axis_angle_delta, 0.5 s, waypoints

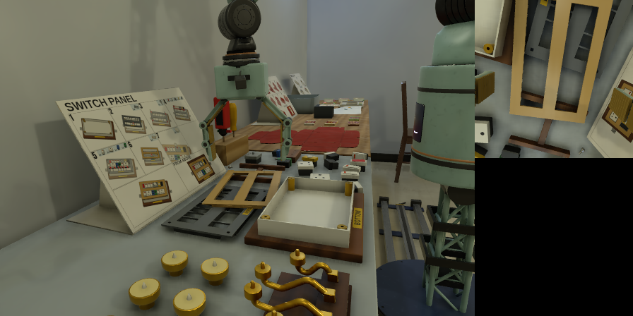R 574 415 81, -2 -2 -100, 99 17 -2, 176. Base. Camera 291 1153 304, 37 -89 -26, -93 -38 -5

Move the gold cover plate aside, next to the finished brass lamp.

position: 0.1 -0.1 -0.8; rotation: 0.95 -0.32 -0.02 1.1
base: 0.0 0.0 0.0
